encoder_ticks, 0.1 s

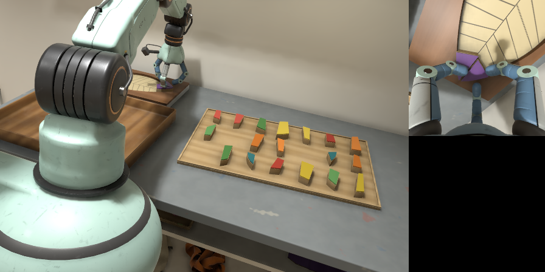R joints -10 60 52 5 61 0, 637 146 41, -3 9 -100, 99 14 -1, 36, tips 0 -26 132, 22 13 133, -22 13 133. Torso joints 278. Base. Camera -524 -368 600, 82 25 -51, 35 -93 10
1930,2733,2640,2103,2739,2045,36,0,-26,132,22,13,133,-22,13,133,278,0,0,2048

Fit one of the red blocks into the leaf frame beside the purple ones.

1930,2726,2643,2103,2743,2045,43,0,-31,132,27,16,133,-27,16,133,278,0,0,2048
